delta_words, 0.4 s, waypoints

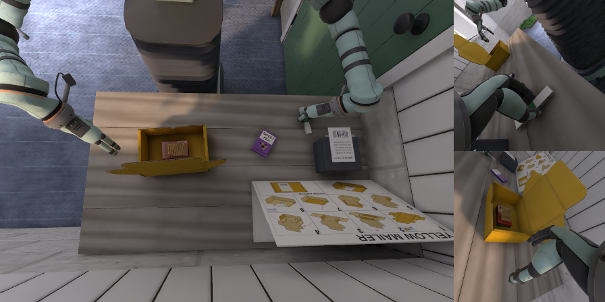R -292 613 156, 0 100 0, 78 0 -63, 70, tips 13 -2 105, 18 81 106, 4 81 105. L 335 727 277, 0 100 0, 99 0 15, 16, tips 13 -24 105, 18 -52 105, 3 -51 106. Base. Camera 1500, 7 98 20, 100 -7 0

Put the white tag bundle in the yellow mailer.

R right 0 tipaway 0 open 1t500500500i500500500m500500500 L up 1 close 15t502479493i500512496m500506497 B501500500
